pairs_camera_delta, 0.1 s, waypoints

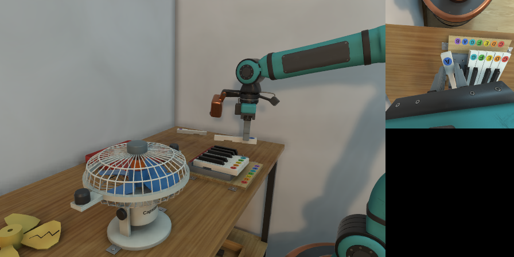R 189 26 927, -2 96 27, -21 26 -94, 22. Camera 373, 2 -96 -27

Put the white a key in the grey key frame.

position x=-15 y=+12 z=-20 rotation rx=-0.7 ry=+9.9 rz=+2.8 grip=-22
